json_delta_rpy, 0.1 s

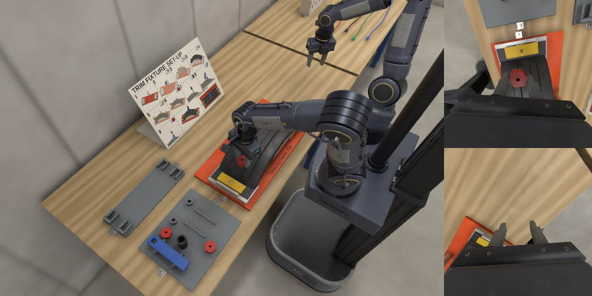R 379 -320 172, 0 0 -100, -72 -70 0, 50. L 360 307 169, 0 1 -100, 97 -25 0, 38. Base. Camera 66 834 1046, 35 -48 -80, -81 -58 -1

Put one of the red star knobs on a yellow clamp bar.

{"left": {"position": {"x": 4.1, "y": -26.2, "z": 6.2}, "rotation": {"roll": 0.0, "pitch": 0.2, "yaw": -1.5}, "grip": 0.25}}
